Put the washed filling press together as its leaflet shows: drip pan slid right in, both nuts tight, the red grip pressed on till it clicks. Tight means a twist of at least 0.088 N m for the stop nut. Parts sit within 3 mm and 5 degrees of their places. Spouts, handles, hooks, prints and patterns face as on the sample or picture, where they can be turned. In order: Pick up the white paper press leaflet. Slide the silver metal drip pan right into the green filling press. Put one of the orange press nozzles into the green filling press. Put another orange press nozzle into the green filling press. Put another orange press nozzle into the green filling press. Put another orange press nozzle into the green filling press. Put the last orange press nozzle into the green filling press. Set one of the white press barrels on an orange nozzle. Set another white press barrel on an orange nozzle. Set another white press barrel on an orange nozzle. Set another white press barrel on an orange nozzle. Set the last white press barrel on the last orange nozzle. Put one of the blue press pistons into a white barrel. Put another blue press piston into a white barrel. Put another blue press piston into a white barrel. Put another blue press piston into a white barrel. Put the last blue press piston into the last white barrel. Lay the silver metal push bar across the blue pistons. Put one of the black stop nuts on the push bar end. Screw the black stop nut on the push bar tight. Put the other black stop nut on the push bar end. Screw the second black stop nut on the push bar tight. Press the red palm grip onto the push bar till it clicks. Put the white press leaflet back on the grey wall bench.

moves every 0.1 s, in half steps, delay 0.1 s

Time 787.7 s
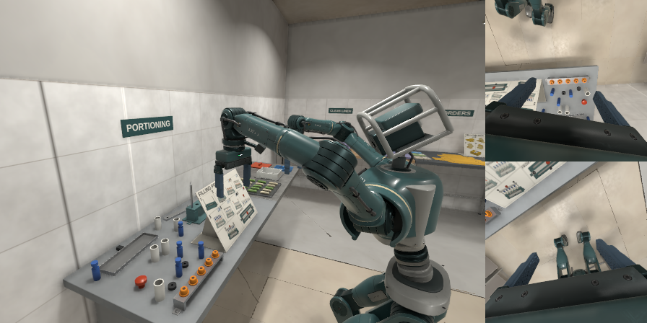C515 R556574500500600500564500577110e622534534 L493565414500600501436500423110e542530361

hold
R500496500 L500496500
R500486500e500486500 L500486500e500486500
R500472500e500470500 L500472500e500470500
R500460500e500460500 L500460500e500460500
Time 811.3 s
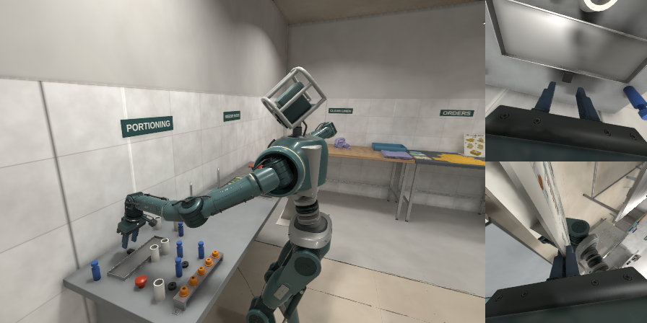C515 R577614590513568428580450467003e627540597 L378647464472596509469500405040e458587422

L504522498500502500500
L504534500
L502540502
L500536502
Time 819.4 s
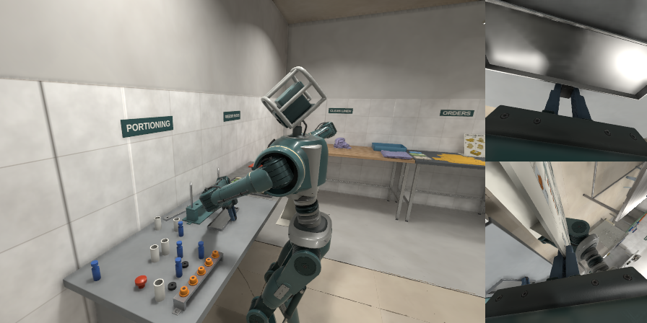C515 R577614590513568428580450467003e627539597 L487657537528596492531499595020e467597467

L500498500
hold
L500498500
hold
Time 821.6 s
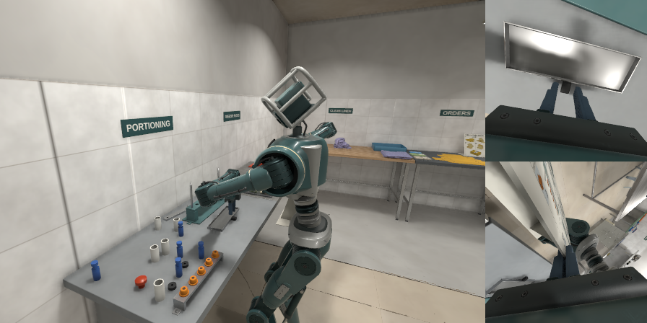C515 R577614590513568428580450467003e627539597 L484647538494600502531500595030e463590466

L512492498511500536500
L512496498509500534500
L512498498509500530500
L508500498507500522500
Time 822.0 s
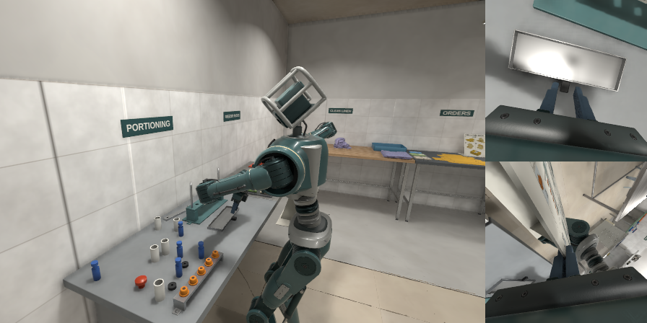C515 R577614590513568428580450467003e627539597 L487645537465593511531500595030e464589470

L504504498506500514510
L500510500
L500510500
L500506500
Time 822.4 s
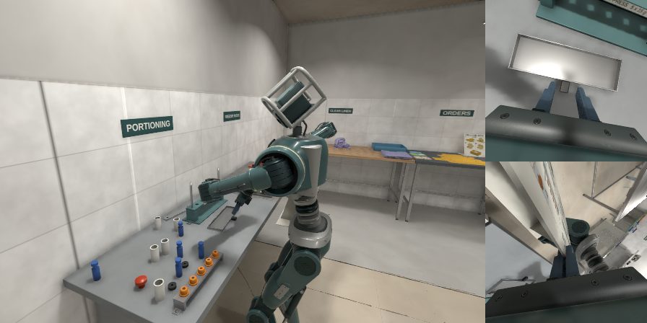C515 R577614590513568428580450467003e627539597 L488646537457589514531500595040e465589471

hold
hold
hold
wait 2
L496510500
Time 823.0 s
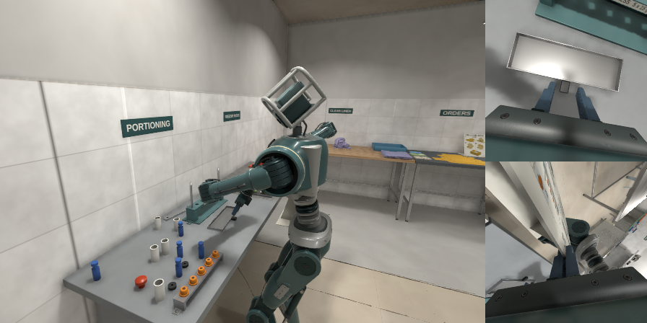C515 R577614590513568428580450467003e627539597 L488647537457589514531500595040e465590471

L492522502500500502500
L490534502
L492540504500502500500
L492536502
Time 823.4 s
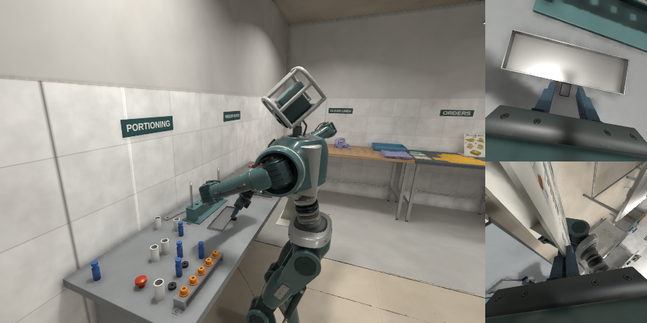C515 R577614590513568428580450467003e627539597 L486653538457589514531500595040e466592470

L494526502
L498514502
hold
L500510500500500500471
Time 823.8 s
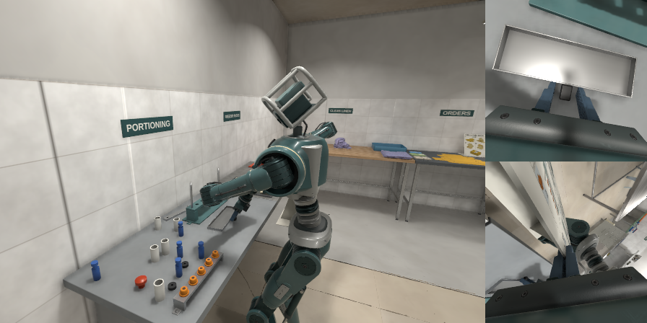C515 R577614590512568428580450467003e627539597 L485656538456589514531500595040e466593470

hold
hold
hold
hold
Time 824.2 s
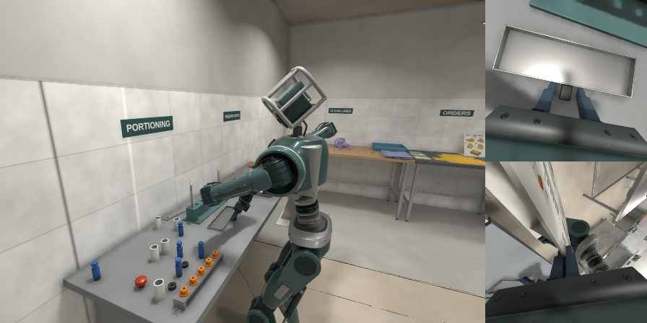C515 R577614590513568428580450467003e627539597 L485656538455588515531500595040e466593470

L500510500498500496500
hold
hold
hold
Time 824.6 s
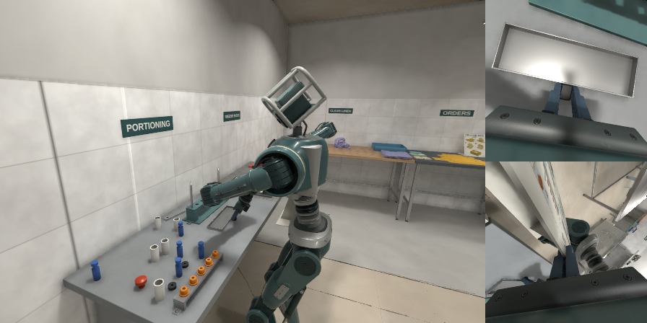C515 R577614590513568428580450467003e627539597 L485656538456589514531501595020e467593470

hold
L498498500
L498486500
L498474502
L498468506
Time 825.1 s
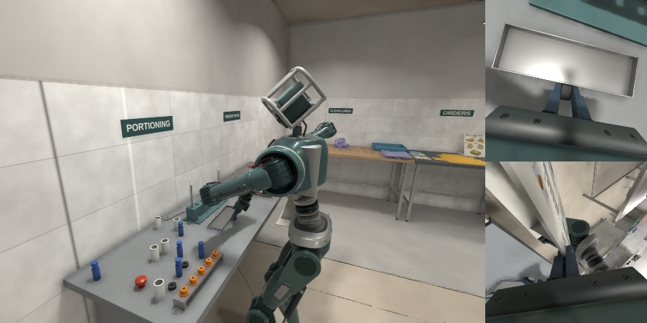C515 R577614590513568428580450467003e627539597 L485655538457589514531500595020e466593470

L491466522500504502500
L481466547500508502500
L474472565502508502500
L476486569502508502500
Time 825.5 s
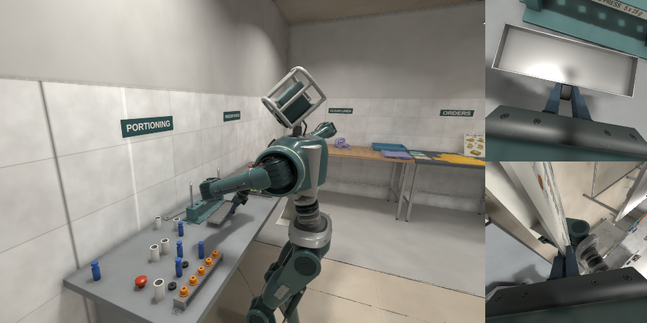C515 R577614590513568428580450467003e627539597 L482648547458589515535501594020e466588475

L478496555502508502500
L485510532
L488516514
L486518508500502502500
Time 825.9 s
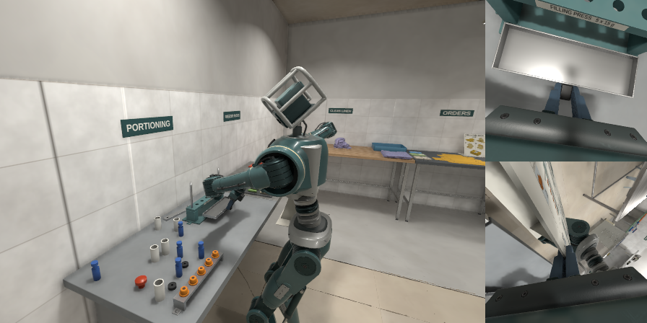C515 R577614590513568428580450467003e627539597 L478649555458589518539500592020e468587479

L486514506
L494506502
hold
hold
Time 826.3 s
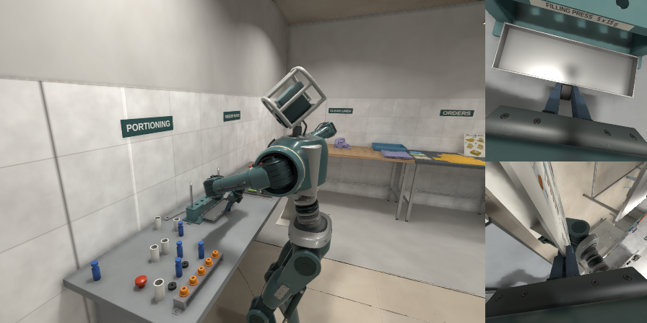C515 R577614590513568428580450467003e627539597 L476651555458589518540501592020e469588479

hold
hold
hold
L498498502
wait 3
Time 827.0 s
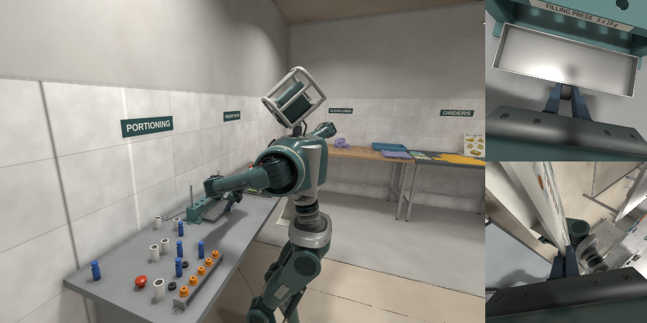C515 R577614590513568428580450467003e627539597 L476651556458589518540501592020e469588479

L494502502502498500500
L486504506
L476504509500498502500
L470502513
L468500515
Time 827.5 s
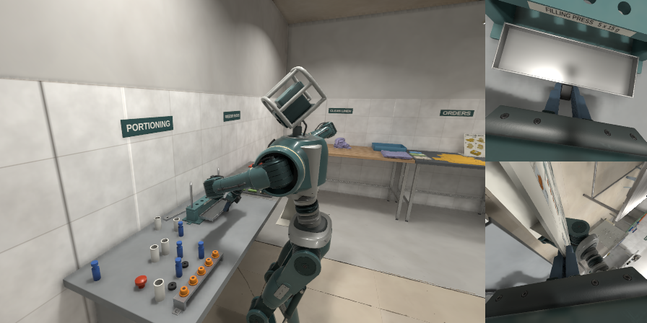C515 R577614590513568428580450467003e627539597 L472652557458589517538501592020e469588479

L466500515
L466500515
L466498515
L466498515
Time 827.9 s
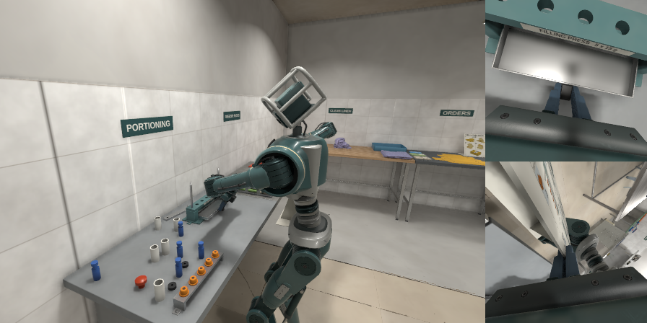C515 R577614590513568428580450467003e627539597 L466653560458589517538501592020e469587480

L466500513
L472504511
L478506509
L486504506
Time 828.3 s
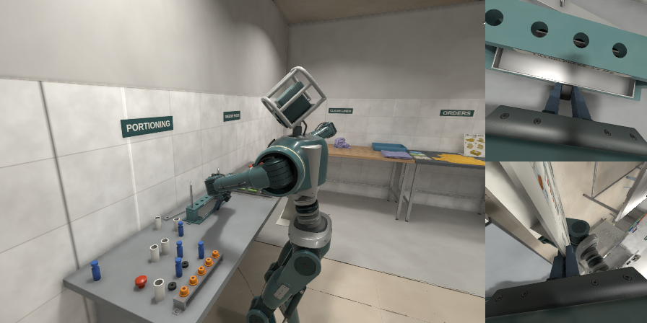C515 R577614590513568428580450467003e627539597 L458653563458589517538500592020e470587482

L490502504
hold
hold
L498498500
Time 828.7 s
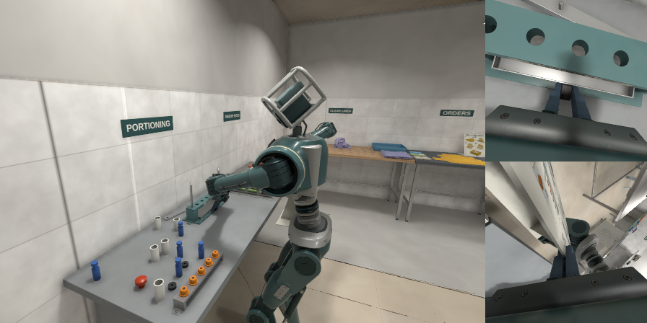C515 R577614590513568428580450467003e627539597 L456654564458589517538500592020e471587482

hold
L498500500500500500510
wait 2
L498500500
L498498500
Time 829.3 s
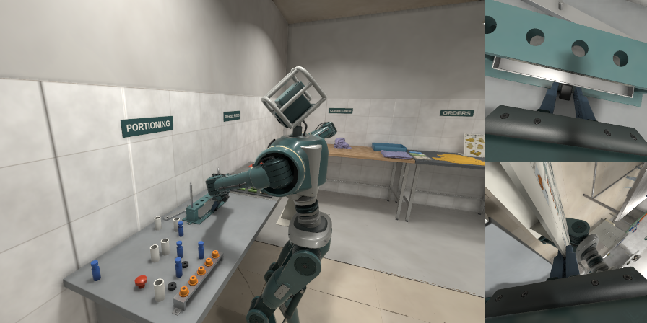C515 R577614590513568428580450467003e627539597 L456654564458589517538500592030e471587482

L500492500
L502484498
L506478498
L506474498
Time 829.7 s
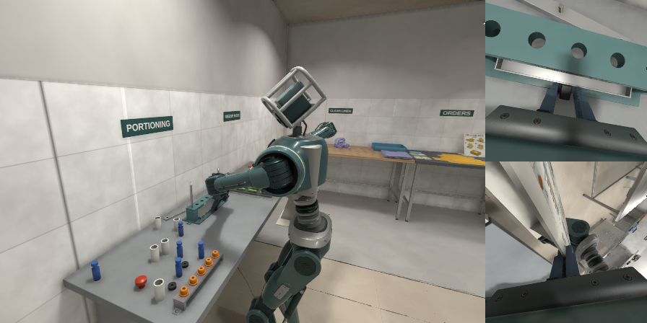C515 R577614590513568428580450467003e627539597 L456652564458589517538500592030e470585482

L510480496
L518490493
L532492485e492492494
L541488481500500500510
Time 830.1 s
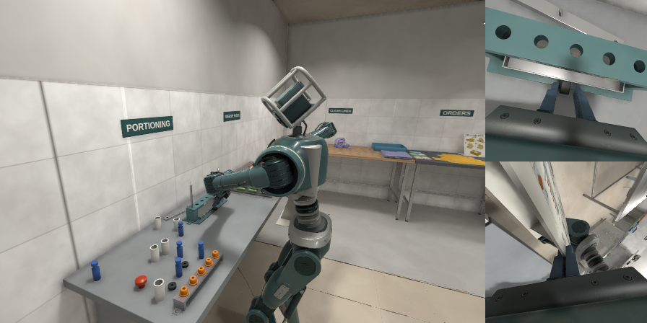C515 R577614590513568428580450467003e627539597 L459648563458589517538500592030e469584481

L534490485
L522496491
L510500496
hold
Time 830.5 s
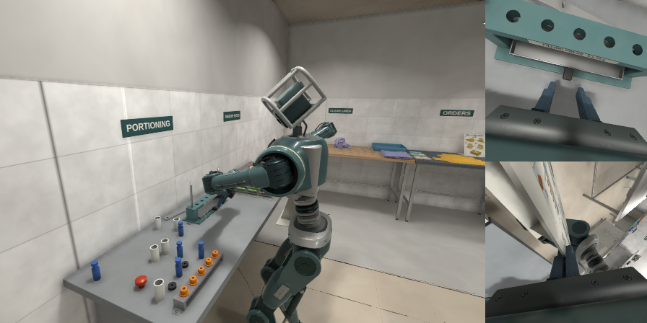C515 R577614590513568428580450467003e627539597 L466646560458589518538500592040e467583480

hold
B500498500
B501492500
B501485500
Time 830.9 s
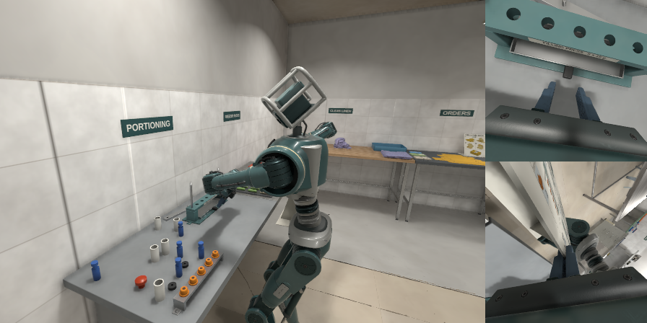C515 R577614590513568428580450467003e627539598 L466646560458589517538500592040e468584481

B502477499
B502472499
B502469499
B502469500
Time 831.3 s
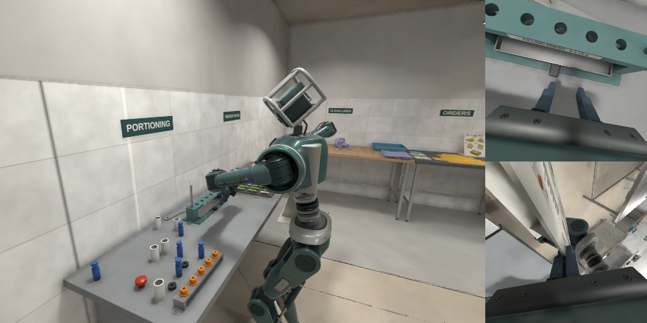C515 R580614600512568428580450467003e631539609 L470646570458589517539500592040e471584492

B503470500
B502475499
B501481499
B501489500
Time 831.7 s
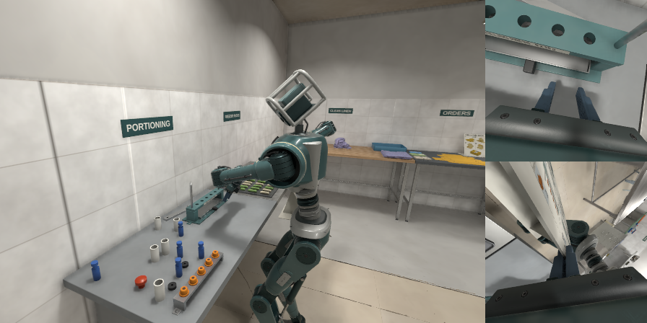C515 R584614611512568428580450467003e634539618 L473646581458589517539500592040e474583501

hold
hold
L500500498
hold
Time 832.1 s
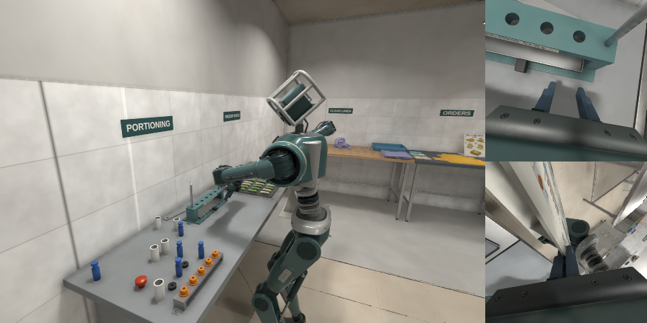C515 R585614613512568428580450467003e635539620 L474646584458589517539500592040e475583504

hold
hold
hold
L494496488500496500500
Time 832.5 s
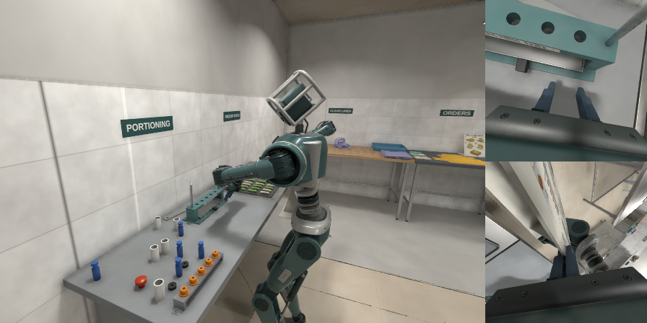C515 R585614613512568428580450467003e635539620 L474646584458589518539500592040e475584504

L487494472500490500500
L475488447500480500500
L468484423500472500500
L465482405500466500500
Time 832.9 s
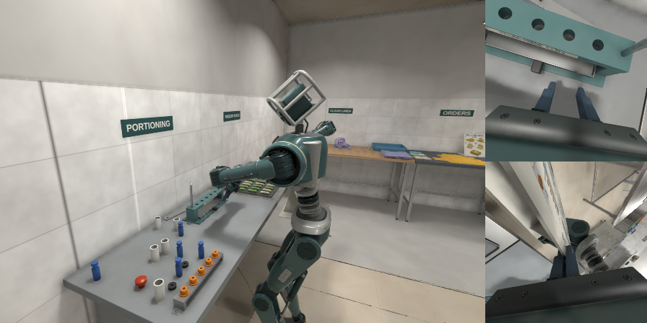C515 R585614613512568428580450467003e635539620 L469644573456589512526500597040e470583496

L467484393500464500500
L473484389500462500500
L477484387500462500500
L481486387498462500500
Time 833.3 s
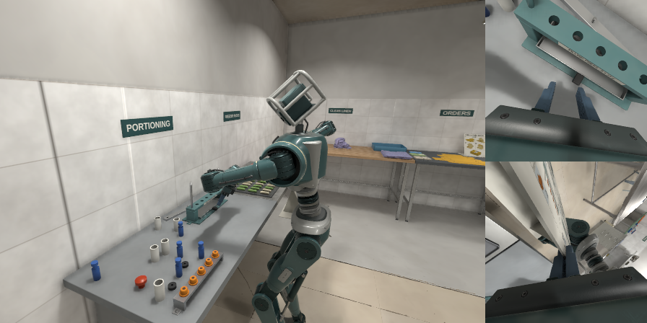C515 R585614613512568428580450467003e635539620 L464641552454589502502499600040e465583483

L485486386498462498500
L489488386500462498500
L493488384500462500500
L497490384498460500500e500490416
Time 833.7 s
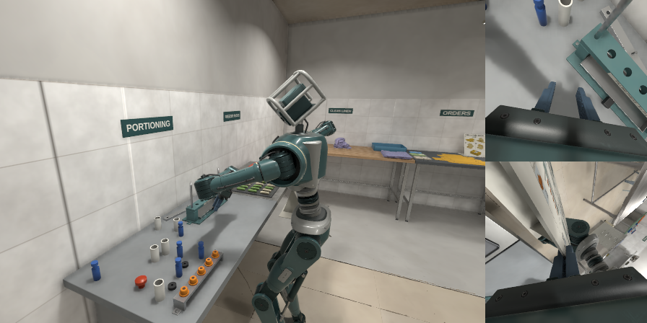C515 R585614613512568428580450467003e635539620 L461637525456589488471499596040e462583460

L499490384498460500500e498466418
L501490384498462500500e504466414
L505492386500462498500
L509494386500462498500
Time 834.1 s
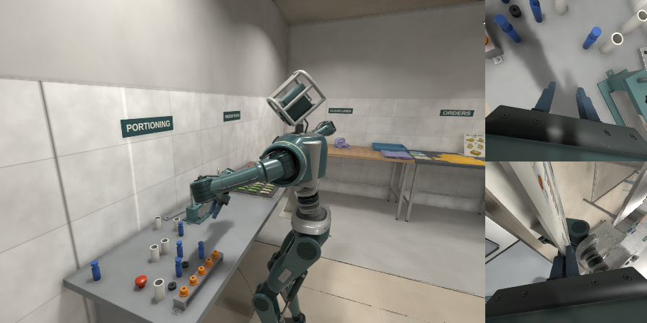C515 R585614613512568428580450467003e635539620 L461635503461589477448499585040e463578446

L513494384498462500500
L515496386498462500500
L519498388500462500500
L521500389500462500500
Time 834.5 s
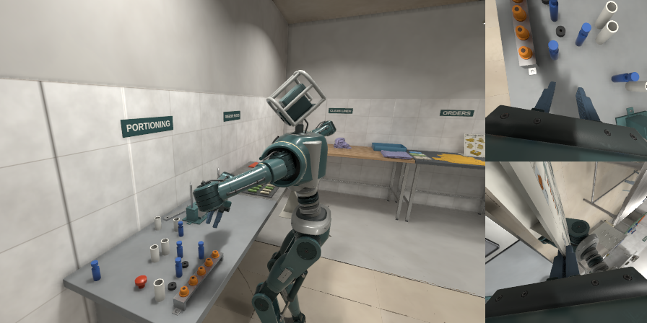C515 R585614613512568428580450467003e635539620 L464634475470589466424499565040e473574420

L525504391498464500500
L529510401498466498500
L528514417500470500500
L521518445500480500500
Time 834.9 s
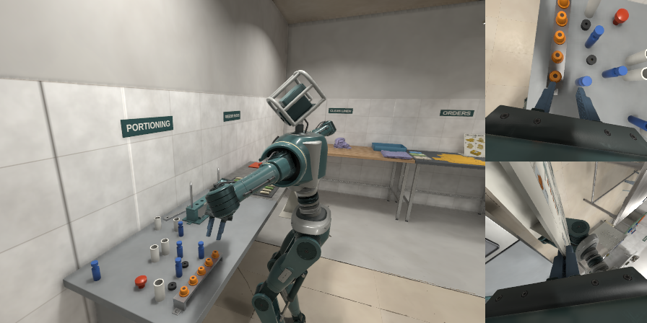C515 R585614613512568428580450467003e635539620 L470636454480589460410500543040e487569403

L511520470498490500500
L504512490
L502504498500498500500
L500500500
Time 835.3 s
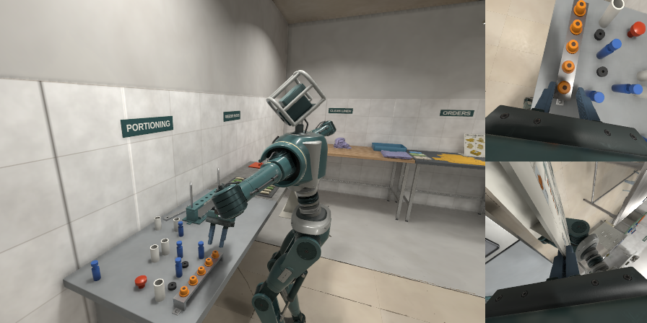C515 R585614613512568428580450467003e635539620 L472639450482589458408500539040e490568401

hold
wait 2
L498508498
L496518496
L496528492
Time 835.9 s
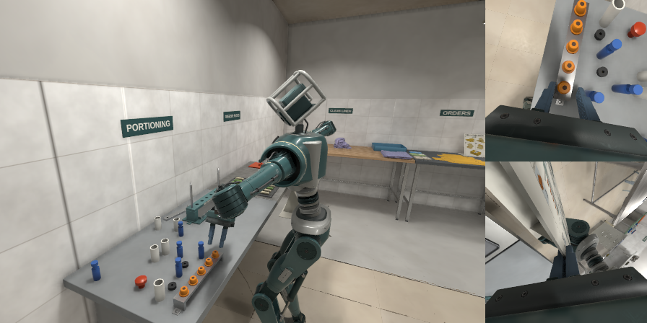C515 R585614613512568428580450467003e635539620 L471640450482589458408500539040e490569401

L498532492
L498528494
L498520496
L498512496
